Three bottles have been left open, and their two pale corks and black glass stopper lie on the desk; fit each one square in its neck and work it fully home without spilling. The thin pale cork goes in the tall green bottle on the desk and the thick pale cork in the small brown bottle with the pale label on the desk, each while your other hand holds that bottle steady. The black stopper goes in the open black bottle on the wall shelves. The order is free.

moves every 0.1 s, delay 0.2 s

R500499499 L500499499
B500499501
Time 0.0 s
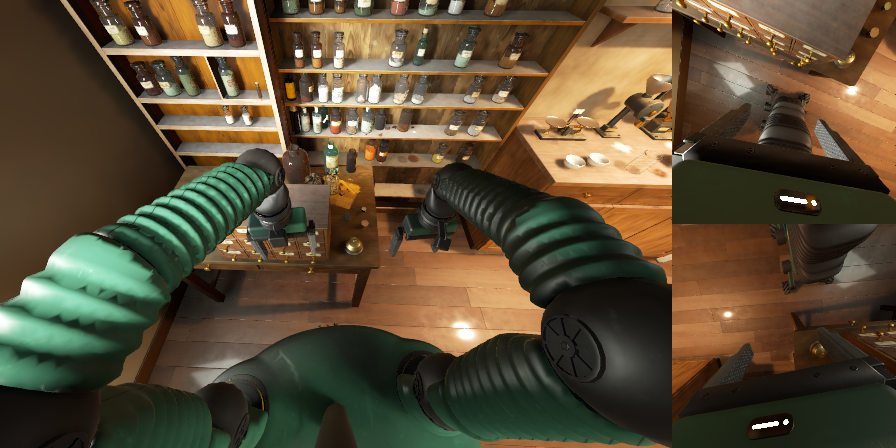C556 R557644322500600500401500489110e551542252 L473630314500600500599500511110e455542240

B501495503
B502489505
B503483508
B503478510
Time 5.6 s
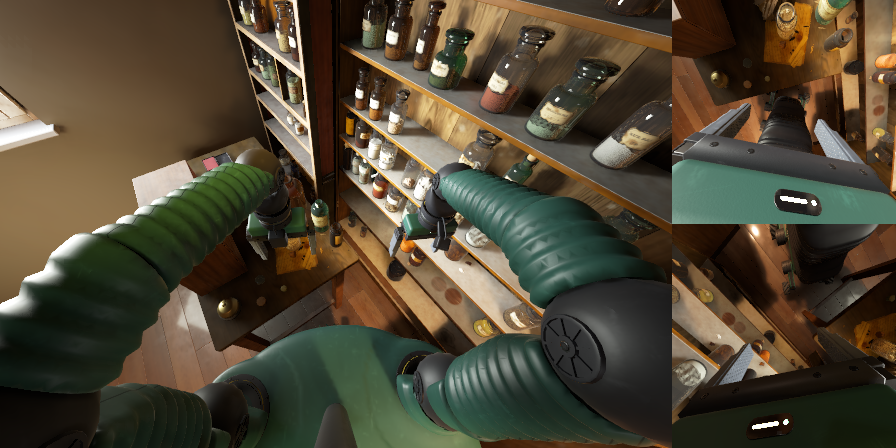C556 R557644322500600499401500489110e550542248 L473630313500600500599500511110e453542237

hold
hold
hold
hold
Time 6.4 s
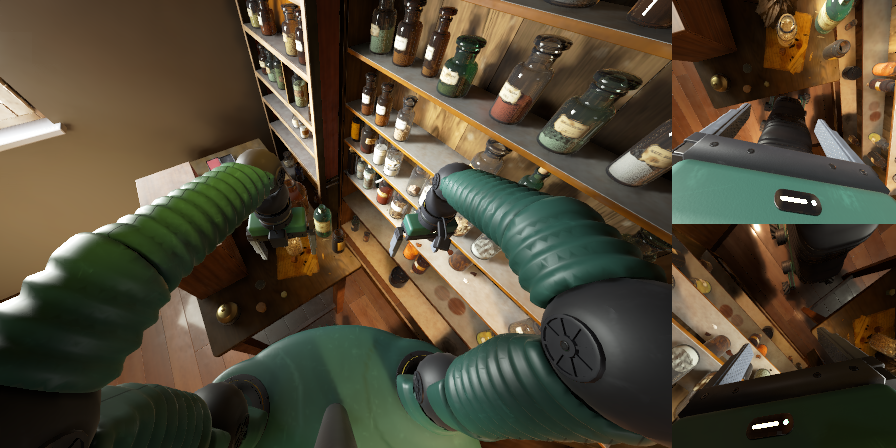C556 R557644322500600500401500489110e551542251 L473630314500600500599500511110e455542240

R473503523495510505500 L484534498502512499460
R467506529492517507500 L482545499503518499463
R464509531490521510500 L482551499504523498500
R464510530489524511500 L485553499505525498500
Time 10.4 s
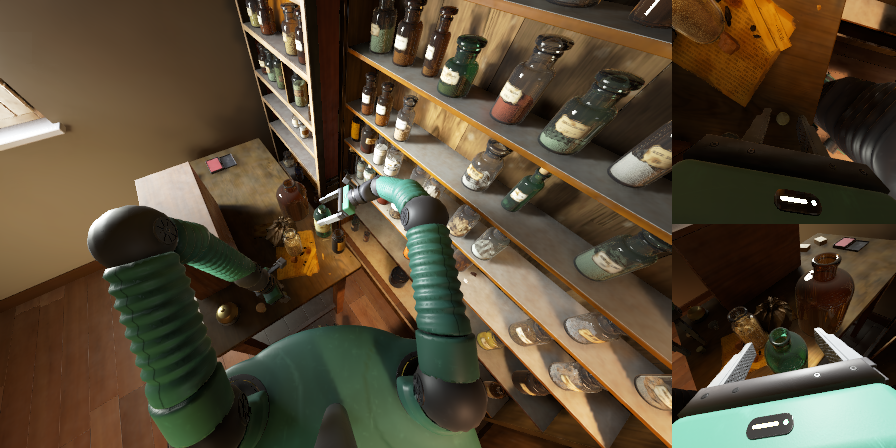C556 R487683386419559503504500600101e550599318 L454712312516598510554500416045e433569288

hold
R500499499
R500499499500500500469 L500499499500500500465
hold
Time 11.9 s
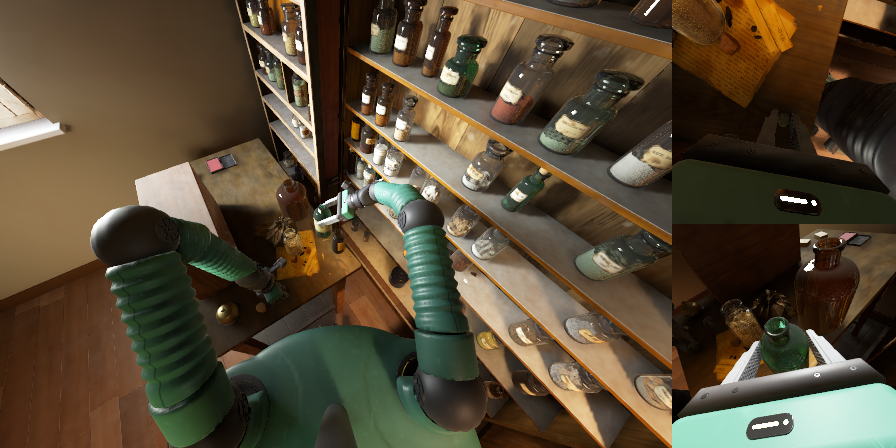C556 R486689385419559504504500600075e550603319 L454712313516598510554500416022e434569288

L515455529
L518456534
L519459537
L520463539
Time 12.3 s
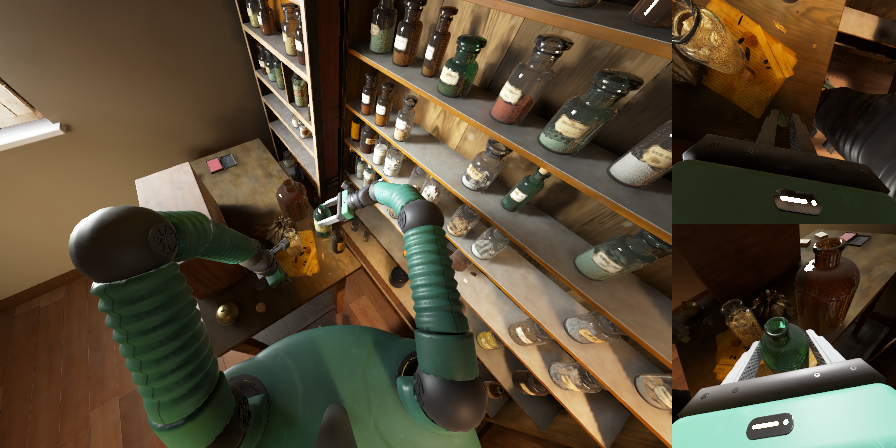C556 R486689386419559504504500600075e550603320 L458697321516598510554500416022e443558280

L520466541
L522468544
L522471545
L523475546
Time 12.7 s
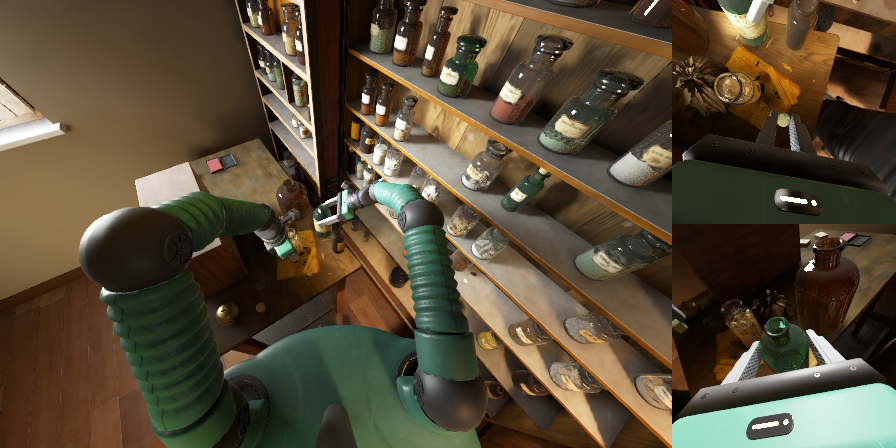C556 R486689386419559504504500600075e550603320 L467679339516598510554500416022e450556278

L524479547
L524483549
L524487550
L524493549
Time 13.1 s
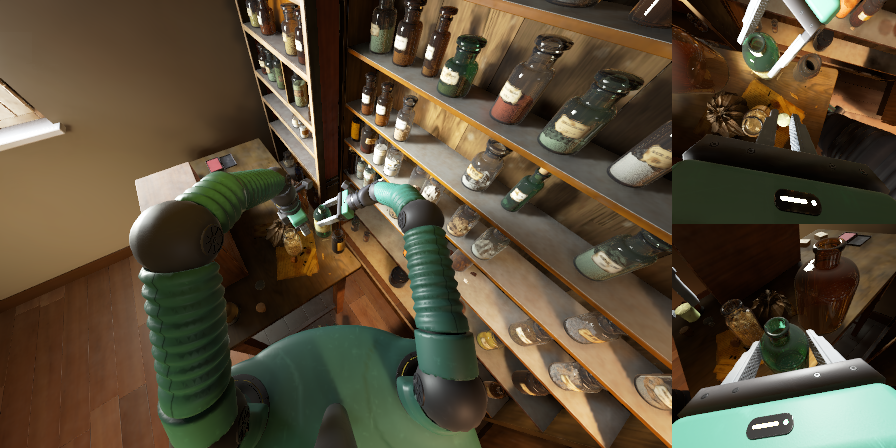C556 R486689385419559504504500600075e550603319 L477669358516598509554499416022e455562285

L522498545
L517502536
L512503525
L507502514
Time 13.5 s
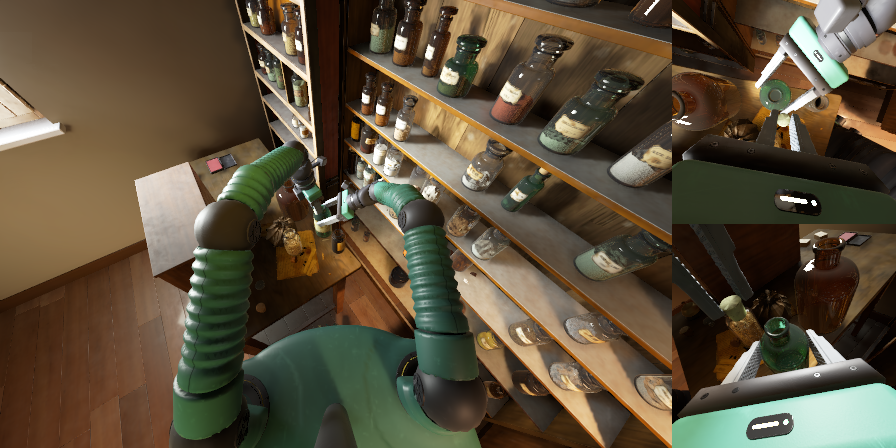C556 R486689385419559504504500600075e550603319 L487666378516598509554499416022e461578298

L503500505
hold
hold
hold
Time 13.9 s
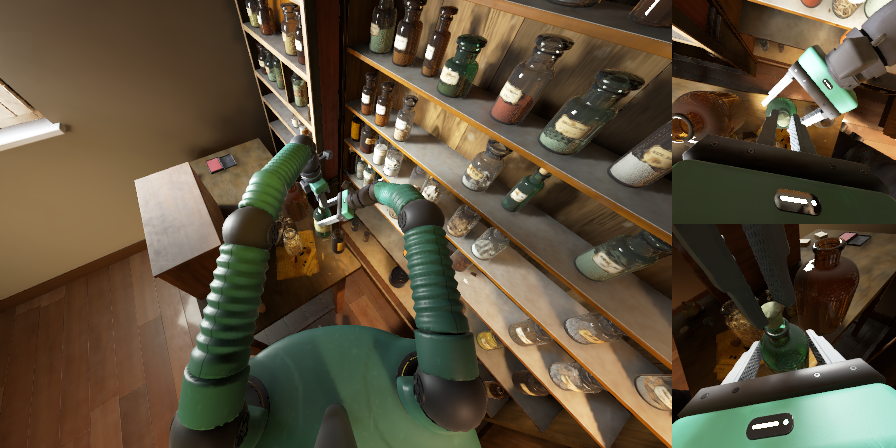C556 R486689385419559504504500600075e550603319 L490668386516598510554500416022e464588303

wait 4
L499500498
L499502498
L499504498
L500507498
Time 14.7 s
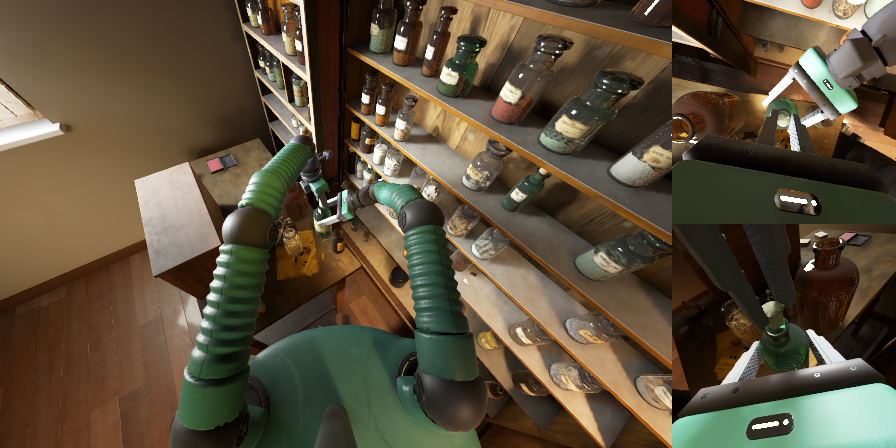C556 R486689385419559504504500600075e550603319 L490668386516598510554500416022e463588303

L500508499
L500507499
L500505499
L499504498
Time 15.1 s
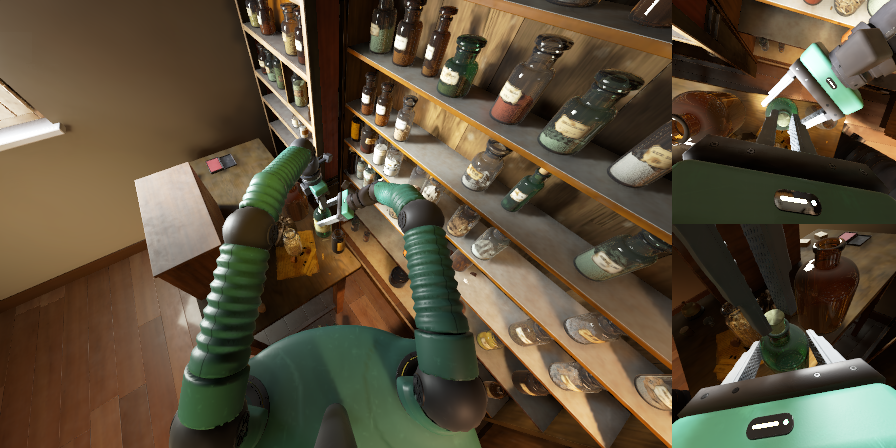C556 R486689385419559504504500600075e550603319 L490670386516598510554500416022e463589303

hold
hold
hold
L500498498500500499510
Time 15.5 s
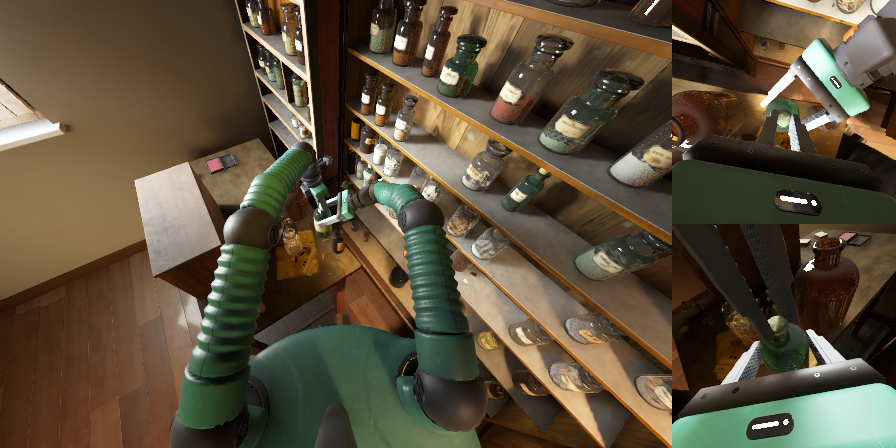C556 R486689385419559504504500600075e550603319 L490673386516598510554500416022e463590303

hold
hold
hold
L500498499
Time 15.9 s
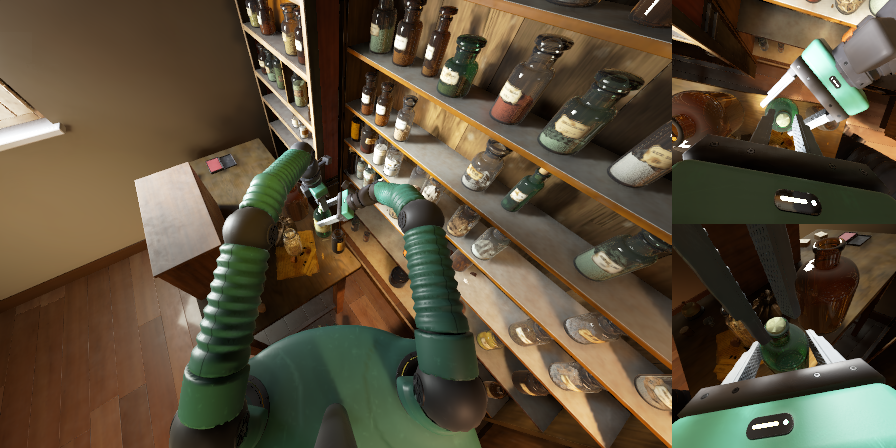C556 R486689385419559504504500600075e550603319 L490673386517598510554499416032e463589303

L500494499
L500491499
L503493500
L505497501
L504499501
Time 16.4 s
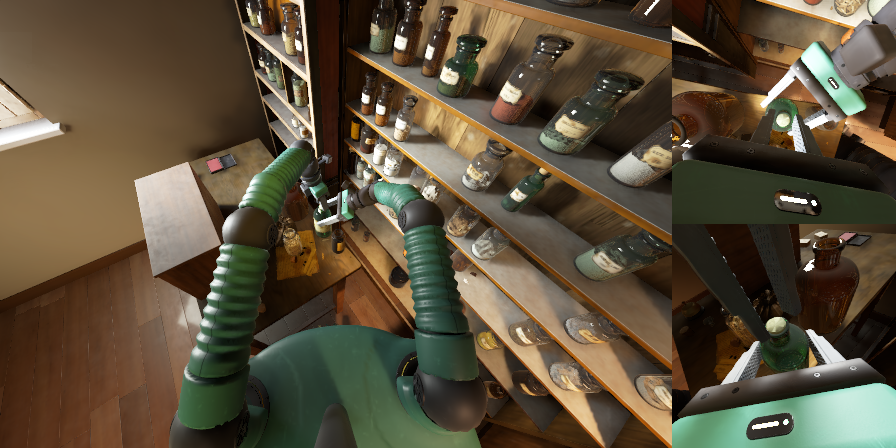C556 R486689385419559504504500600075e550603319 L490672386517598510554499416032e463589303

hold
hold
L499498498501500500469
hold
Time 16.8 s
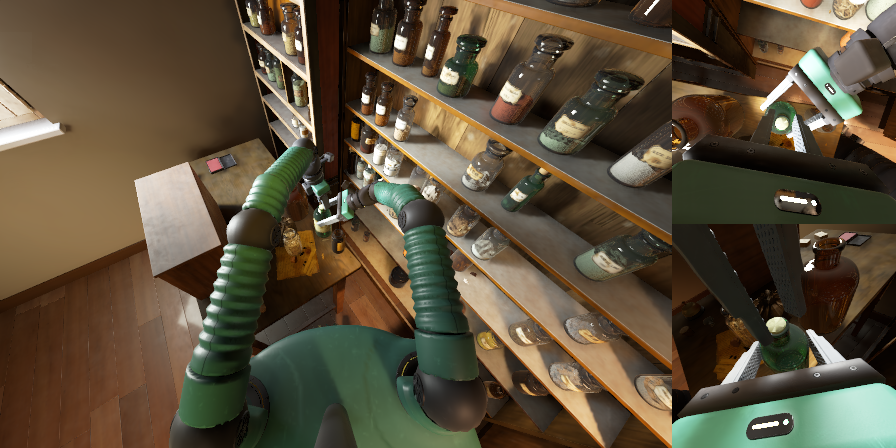C556 R486689385419559504504500600075e550603319 L492671387517598510554499416032e464591304

hold
hold
hold
hold
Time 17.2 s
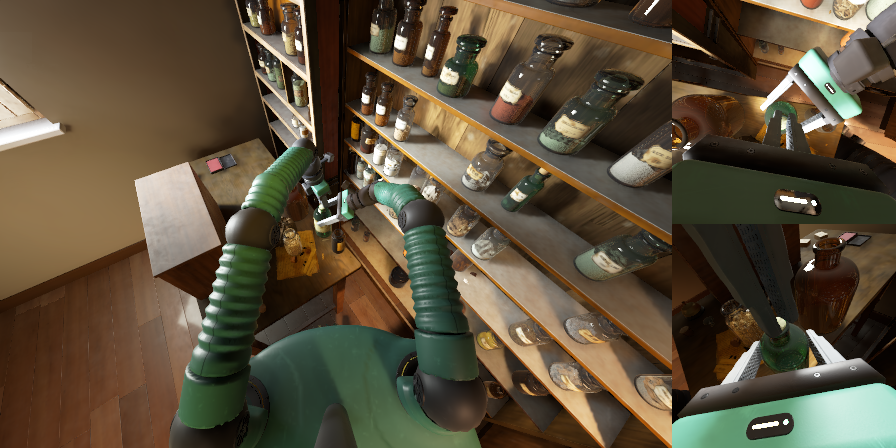C556 R486689385419559504504500600075e550603319 L492671387517598511554500416003e464590303

L500499499
L500501499
L500503499
L500505498
L499506498
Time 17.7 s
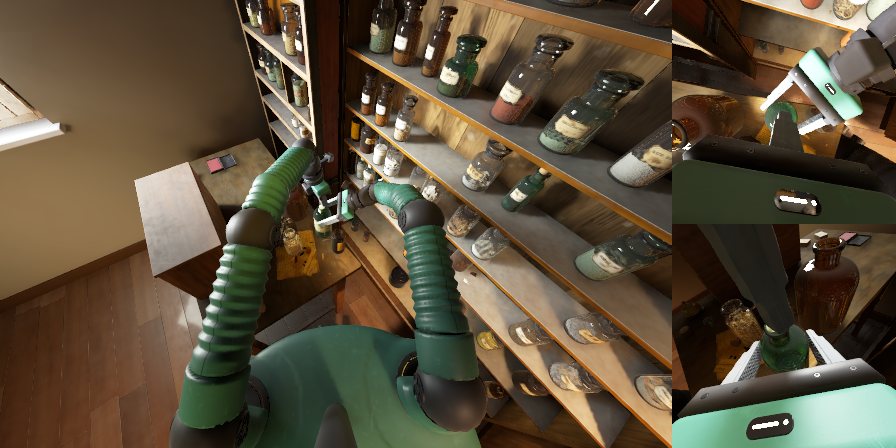C556 R486689385419559504504500600075e550603319 L492671387517598511554500416000e464590304

L499507498
L499509498
L500511499
L500512499
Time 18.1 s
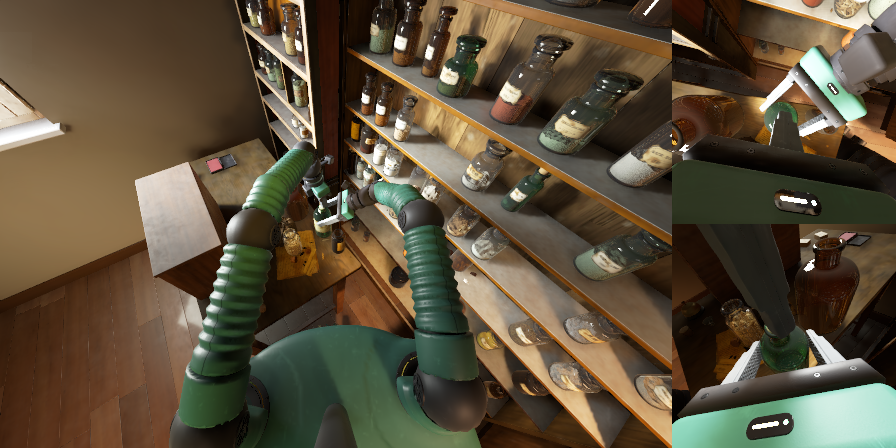C556 R486690386419559504504500600075e550603320 L492673387517598511554500416000e464591304

hold
hold
L500513499
L500514499
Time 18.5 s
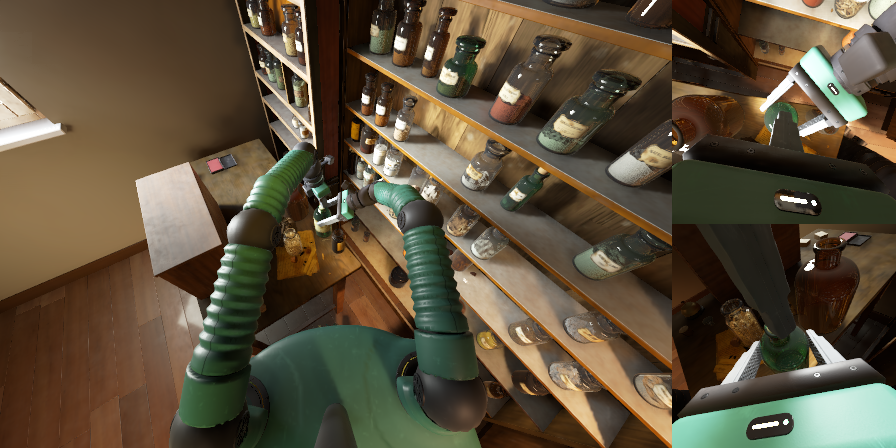C556 R486690386420559504504499600075e550604320 L492673388517598511554501416000e464591305

L500515499499500500500
L500517499
L500519499
L500521499
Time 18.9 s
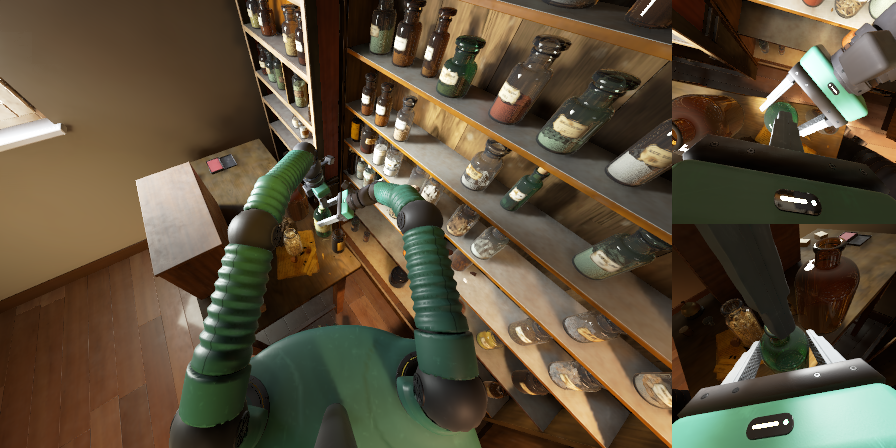C556 R486690386420559504504500600075e550604321 L492673388517598511554501416000e464592305

L500522499
L500523499
hold
hold
L500516499
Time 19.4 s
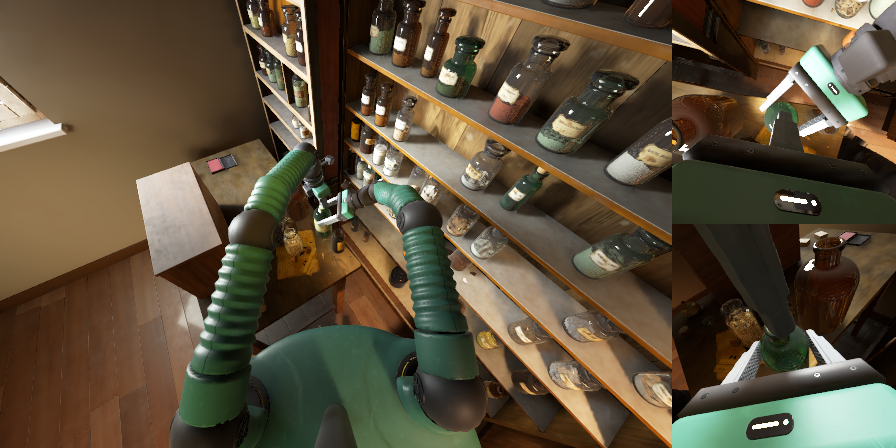C556 R486690387420559504505500600075e549605321 L492674388517598512554501416000e464592306

R500498499500500500526 L500509499
L500502499
L500495499
L499492497
L497490493500500500540
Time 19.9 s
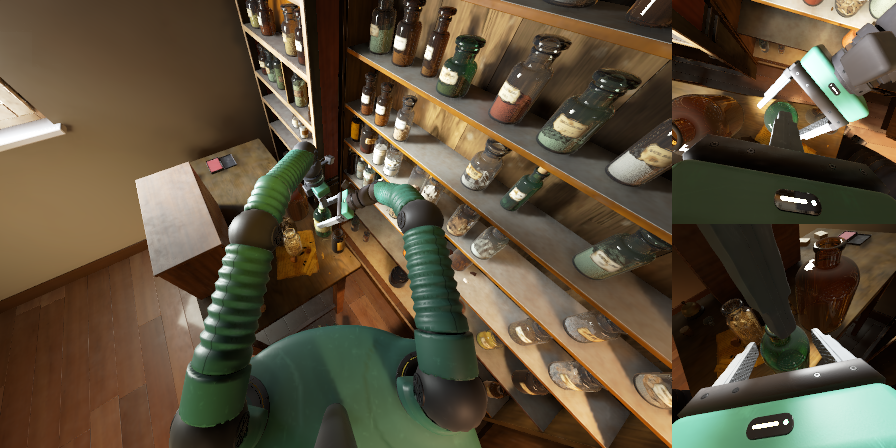C556 R486689386420559504505500600099e549603320 L492673387516598511554500416000e464592305

R501495498 L491491484500500500540
R502491498 L485491476501499500540
R504481498 L478493466501498500540e489458477
R506470497500500500482 L473495457500498500527e488458473
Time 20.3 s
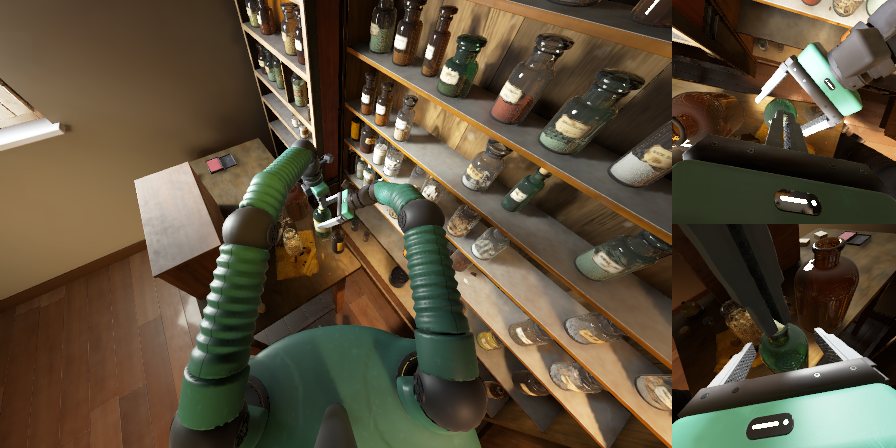C556 R486689385420559504505500600101e549602319 L491671385516598510554500416006e463586302

R508459494 L470499452499497500500
R509452492 L469502452499497500500
R511451486 L469505452499497500500
R513456480 L470506453499497500500
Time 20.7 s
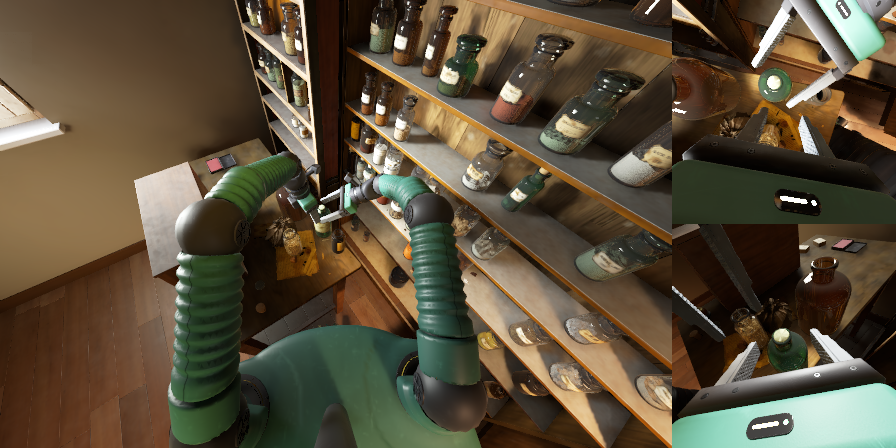C556 R489678384420559504505500600083e551593316 L480669369516598512557501418054e457568290

R517469472500499501500 L471508453499497500500
R521486467 L471510453499497500500
R522508467 L471512454499496500500
R520525470e509498498 L471513455499496500500
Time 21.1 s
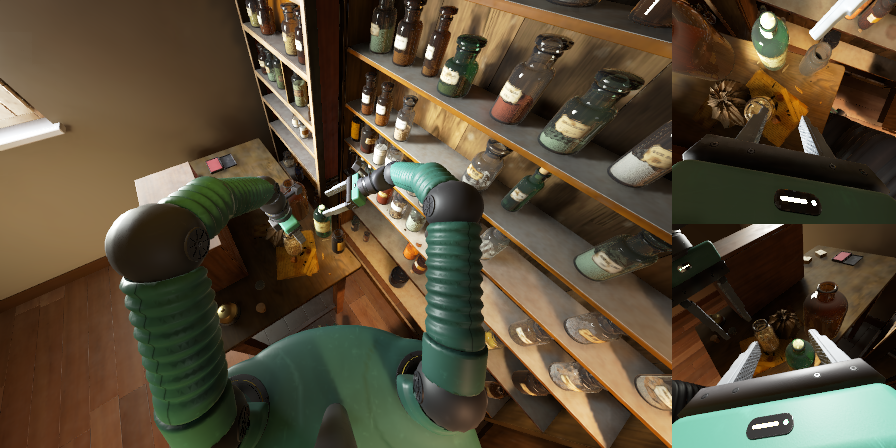C556 R495661377419559504505500600083e555577308 L468672350516598513560501420054e451557279

R516536477 L472515456499497500500
R511539483 L472517456499497501500
R506533490 L472519457499497501500
R503524493 L473521457499496500500
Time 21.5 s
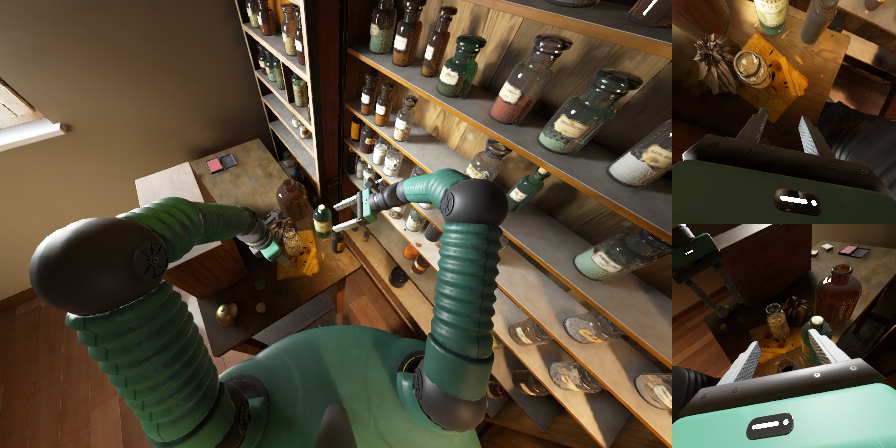C556 R502667367419559504504499600083e559574306 L457677334515598513564500423054e446552271

R501513497 L474524459500496500500
R500505498 L475527461500497500500
L477529465499497500500
L481529470499497500500
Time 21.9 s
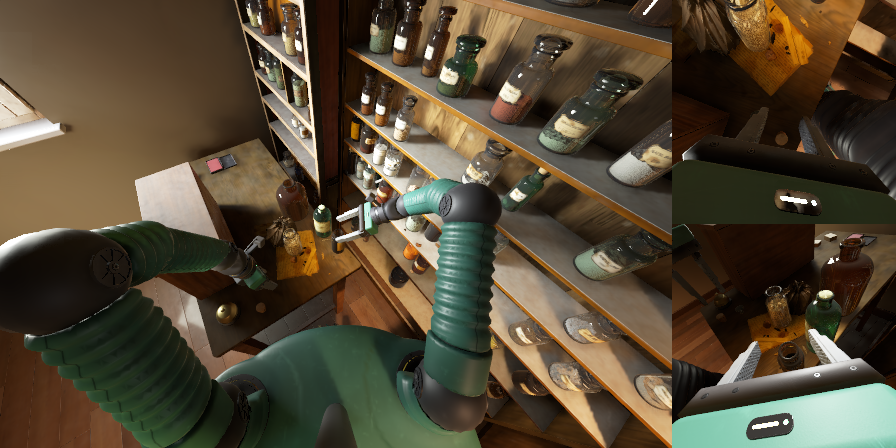C556 R504680363419558503504500600083e562580309 L446686316515598514568500427054e438551267

L486524478500498500500
L491517486
L496509492500499501500
L499503496
